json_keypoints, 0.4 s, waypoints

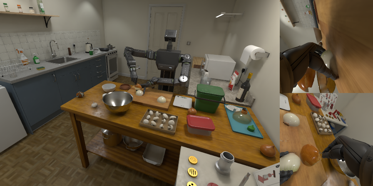R 606 -202 179, 0 0 -100, 79 61 1, 0, tips 11 36 105, 16 43 106, 5 38 53, -9 36 47, -18 35 43. L 517 -180 48, 82 -11 -56, 10 99 -4, 66, tips 9 4 105, 18 -73 105, 4 -76 105, -11 -74 102, -23 -71 92. Base. Camera 1723 242 693, -84 -30 -46, -35 94 3
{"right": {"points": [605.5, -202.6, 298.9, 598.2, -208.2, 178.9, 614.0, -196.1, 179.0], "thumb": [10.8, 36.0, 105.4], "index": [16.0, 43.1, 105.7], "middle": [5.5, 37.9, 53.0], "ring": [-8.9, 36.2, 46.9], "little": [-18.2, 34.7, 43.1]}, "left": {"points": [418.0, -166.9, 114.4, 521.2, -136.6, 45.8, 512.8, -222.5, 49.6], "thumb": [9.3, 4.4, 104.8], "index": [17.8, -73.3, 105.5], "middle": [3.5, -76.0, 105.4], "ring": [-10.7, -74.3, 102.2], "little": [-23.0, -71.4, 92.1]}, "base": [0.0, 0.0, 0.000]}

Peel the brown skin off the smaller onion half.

{"right": {"points": [598.6, -291.7, 316.0, 590.6, -297.2, 195.9, 607.5, -286.7, 196.0], "thumb": [14.1, 51.7, 100.0], "index": [16.4, 27.4, 99.6], "middle": [5.5, 37.9, 52.8], "ring": [-9.1, 36.4, 46.5], "little": [-17.6, 33.9, 43.8]}, "left": {"points": [404.3, -164.6, 135.8, 507.6, -131.7, 66.8, 498.6, -223.2, 71.1], "thumb": [9.3, 7.3, 103.5], "index": [18.0, -75.8, 105.4], "middle": [3.6, -79.8, 105.4], "ring": [-10.7, -77.9, 102.2], "little": [-23.0, -74.6, 92.1]}}
